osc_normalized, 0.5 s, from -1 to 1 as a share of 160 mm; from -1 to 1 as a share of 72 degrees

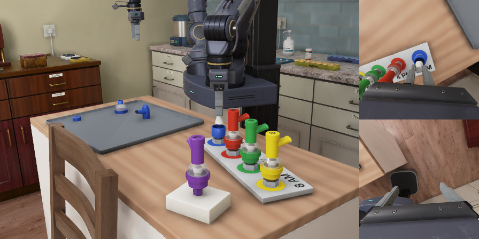R 351 -294 237, 0 0 -100, 0 -100 0, 110. L 261 629 112, 0 0 -100, -35 -94 0, 18. Base. Camera 620 1621 421, -23 -93 -30, -97 25 -3

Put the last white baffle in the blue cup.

[0.000, 0.000, 0.000, 0.000, 0.000, 0.000, -1.00, 0.002, -0.013, 0.000, 0.000, 0.000, 0.000, 0.73, 0.000, 0.000, 0.000]
